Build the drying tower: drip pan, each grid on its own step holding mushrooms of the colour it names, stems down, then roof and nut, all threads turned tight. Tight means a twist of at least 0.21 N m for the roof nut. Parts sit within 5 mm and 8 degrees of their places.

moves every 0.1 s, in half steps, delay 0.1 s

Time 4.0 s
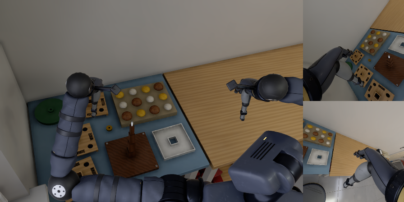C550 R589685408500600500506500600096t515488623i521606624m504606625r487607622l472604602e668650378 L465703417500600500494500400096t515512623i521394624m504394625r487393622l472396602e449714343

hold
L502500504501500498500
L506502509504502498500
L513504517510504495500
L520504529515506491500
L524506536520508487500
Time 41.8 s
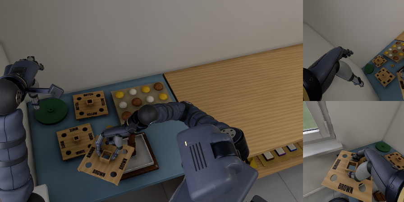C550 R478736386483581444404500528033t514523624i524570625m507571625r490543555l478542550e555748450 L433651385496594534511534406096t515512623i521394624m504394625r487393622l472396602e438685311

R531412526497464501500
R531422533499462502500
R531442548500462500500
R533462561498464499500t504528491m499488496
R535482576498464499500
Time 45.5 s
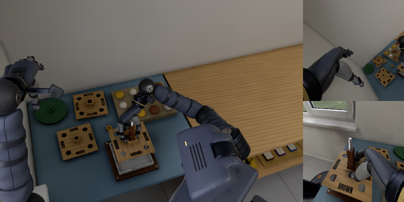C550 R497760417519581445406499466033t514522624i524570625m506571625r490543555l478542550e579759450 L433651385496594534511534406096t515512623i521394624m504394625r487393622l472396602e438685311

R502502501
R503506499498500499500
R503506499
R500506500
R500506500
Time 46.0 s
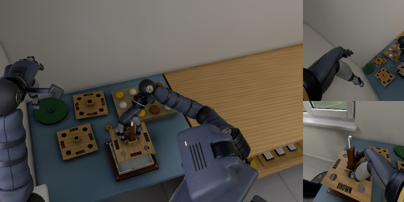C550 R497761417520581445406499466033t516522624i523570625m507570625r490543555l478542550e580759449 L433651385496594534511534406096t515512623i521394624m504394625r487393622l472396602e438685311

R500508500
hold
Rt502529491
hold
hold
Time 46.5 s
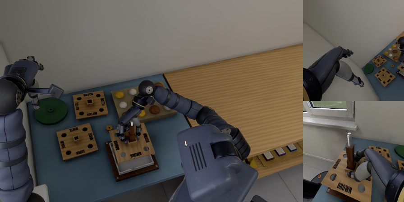C550 R497763417520581445406499466033t515522624i523570625m507570625r490543555l478542550e580760449 L433651385496594534511534406096t515512623i521394624m504394625r487393622l472396602e438685311

R500508500
R500518500
R500530500
R501538498
R501540498
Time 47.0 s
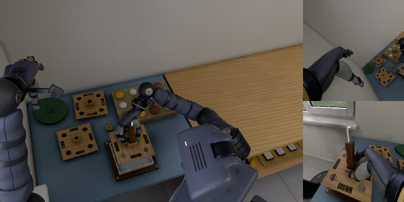C550 R497768417520581444406499466033t515522624i523570625m507570625r490543555l478542550e582762447 L433651385496594534511534406096t515512623i521394624m504394625r487393622l472396602e438685311

R500540500
R500536500
R502528501
R500518500
R500510500
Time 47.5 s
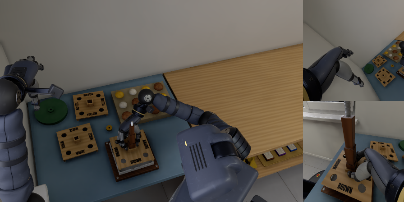C550 R497777417520581444406499466033t515522624i523570625m507570625r490543555l478542550e584765445 L433651385496594534511534406096t515512623i521394624m504394625r487393622l472396602e438685311

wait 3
R500500500t502522494i499487496m499491497
R501498498t500507499i500496499m500497499
Rt500499500i500501500m500501500
R502496501t500498500i500502500m500502500
R501494503t500498500i500503500m500503500
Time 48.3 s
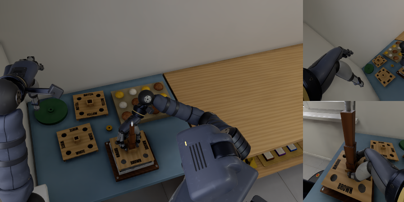C550 R497777417520581445406499466037t514520624i523572625m507572625r490543555l478542550e584765445 L433651385496594534511534406096t515512623i521394624m504394625r487393622l472396602e438685311

R499490506t500497500i500504500m500504500
R494482513t500492500i500508500m500508500r500498504l500498504
R493474519t501494500i500506500m500506500r500499503l501497504
R491468522r500498506l500499504
R491464525r500499504l500500502
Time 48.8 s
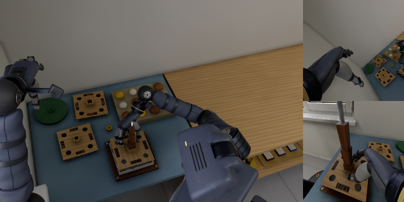C550 R496772421520581445406499466052t515513624i523580625m507580625r490541560l478540554e581762447 L433651385496594534511534406096t515512623i521394624m504394625r487393622l472396602e438685311

R492466524
R492472521r500500502l501500502
R493480515t500501500r500500502
R497488508r500500502
Rr500500502l500500502
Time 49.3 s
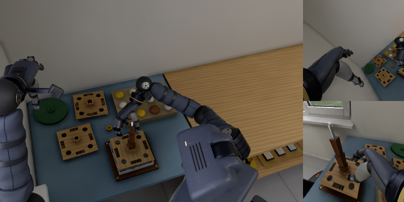C550 R494765426520581445406499466052t515513624i523580625m507580625r490540564l478540557e578759450 L433651385496594534511534406096t515512623i521394624m504394625r487393622l472396602e438685311

R500498500r500500502
hold
Ri501500500
Rl501499501
Rt500497500i500504501m499495499
Rt500489501i497513501m498482489
Rt500481500i495517500m499469471
Rt500479498i494519498m500471458
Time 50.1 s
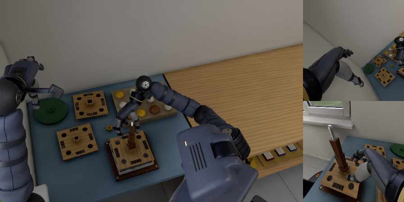C550 R494765426520581445406499466057t515506625i522589627m505566617r490540566l479539560e578759450 L433651385496594534511534406096t515512623i521394624m504394625r487393622l472396602e438685311

Ri494513497m502486466
Rm501495481
Rt500497499m500499492
hold
Rt500499500
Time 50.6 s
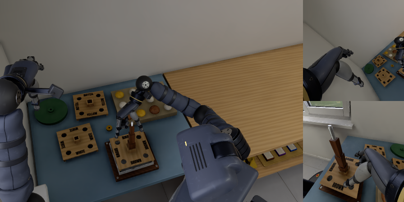C550 R494765426520581445406499466070t515488623i515602625m506544575r490540566l479539560e578759450 L433651385496594534511534406096t515512623i521394624m504394625r487393622l472396602e438685311

hold
hold
hold
R506502509504502500500t500503501i500498501
R511504521507506500500t500511502i500489501
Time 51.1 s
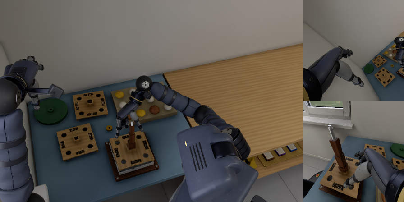C550 R494765427519582446406500466070t515488623i515601625m506544574r490540566l479539560e578758450 L433651385496594534511534406096t515512623i521394624m504394625r487393622l472396602e438685311

R522510537513510501500t500511501i500489500
R533516553519514500500t500512500i500490495
R542522569523520500500t500509496i500492489
R545526575527522502500t500510491i500496492
R547526576528522504500t500505493i500498494
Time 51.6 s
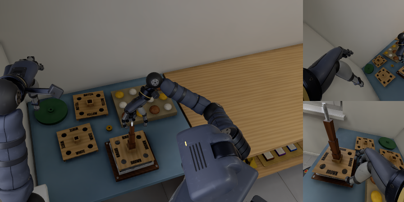C550 R503770443511591459402504482042t516507621i515584617m506544574r490540566l479539560e593755452 L433651385496594534511534406096t515512623i521394624m504394625r487393622l472396602e438685311

R546526578527522502500t500502494
R546526578527522502500t500502499i500497499
R546528578528522501500t498501498i499500500
R546528578528522501500t500501498
R545526575527522502500t500500498i500501500
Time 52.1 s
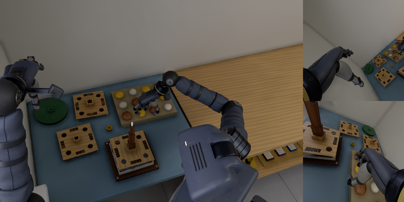C550 R515778465503598482400504504038t515511615i515583615m506544574r490540566l479539560e611749451 L433651385496594534511534406096t515512623i521394624m504394625r487393622l472396602e438685311

R540524568527520502500
R534522559522518502500
R524514541516512501500
R515508526510508499500
R507504511504504500500
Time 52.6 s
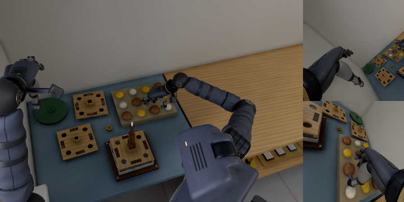C550 R524783480500600500402501519038t515511614i515583615m506544574r490540566l479539560e621744449 L433651385496594534511534406096t515512623i521394624m504394625r487393622l472396602e438685311

hold
hold
hold
R500508500
R500520500
R501530498
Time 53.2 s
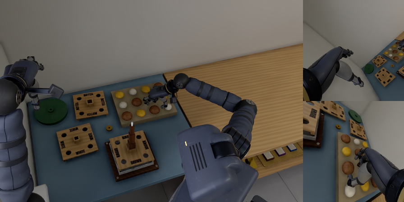C550 R524785480500600500402500519038t515511614i515583615m506544574r490540566l479539560e621744448 L433651385496594534511534406096t515512623i521394624m504394625r487393622l472396602e438685311

R501536498
R500530500
R500522500
R500516500
R501514498t500503496i500496494
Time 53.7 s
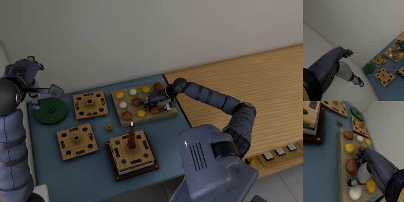C550 R524791480500600500402500519038t515510613i515583615m506544574r490540566l479539560e621747447 L433651385496594534511534407096t515512623i521394624m504394625r487393622l472396602e438685311

R501516498t502512493i502488493
R498516499t502512494i502489495
R497512501t500501501i500500501
Rt499502502i500498501m500500498r500500497l500500498
Rt498504502i500495501m500500497l501500497
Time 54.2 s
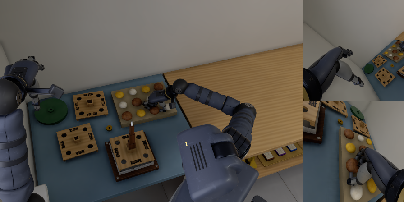C550 R524793480500600500402500519030t516516609i516578610m506544573r490540565l479539559e621748447 L433651385496594534511534407096t515512623i521394624m504394625r487393622l472396602e438685311

Rr500500497
Rt500506499i501494498m500500497r500500497l501501497
Rm500500497r500500497
hold
Rm500500497r500500497l500500498
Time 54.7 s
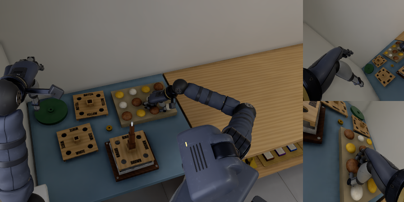C550 R524793480500600500402500519030t516516608i516576609m506544568r490540560l479540555e621748447 L433651385496594534511534407096t515512623i521394624m504394625r487393622l472396602e438685311

R500508500
R500502500t500506499m500500497r500501497l500500498
R500492500
R500476500i501496498m501501497l500501498
R500458500e500490504
R498448492500498500500m500501499r500501499l500501499
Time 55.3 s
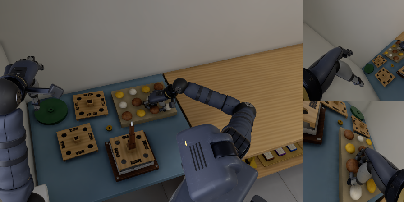C550 R524789480500600500402500519029t516516608i516577609m507545563r490541557l479541552e621746447 L433651385496594533511534406096t515512623i521394624m504394625r487393622l472396602e438685311

R493446484500494500500t500507498i501494498
R486454465500488500500
R478464444500482500500r499501499l500501500
R469474424500474500500
R463480408500470500500
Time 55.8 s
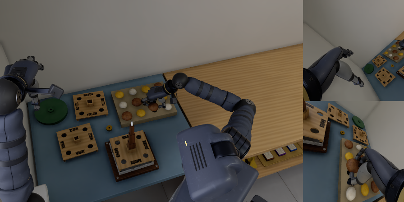C550 R520777471500600501400500508029t515517608i516577608m506545563r490542556l478542551e618745449 L433651385496594534511534406096t515512623i521394624m504394625r487393622l472396602e438685311

R460482402498468499500
R461484403498466499500
R463484404499466502500
R464486407499470502500
R469494422500474500500
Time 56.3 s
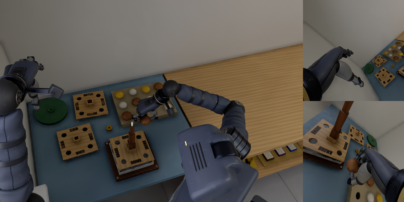C550 R509773444500600500403500477029t515517608i516577608m506545563r490542556l478542551e605751451 L433651385496594533511534406096t515512623i521394624m504394625r487393622l472396602e438685311

R477502443500480500500
R486510465498488499500
R493514484
R499514494
R501510498499500502500
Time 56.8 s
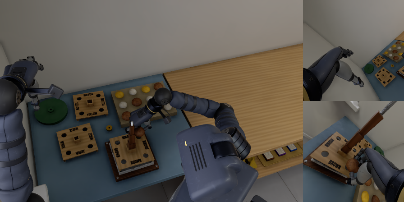C550 R505775433501600500406501465029t515517608i516577608m506545563r490542556l478542551e599755450 L433651385496594534511534406096t515512623i521394624m504394625r487393622l472396602e438685311

hold
hold
R500512500
R503522499
R503524499
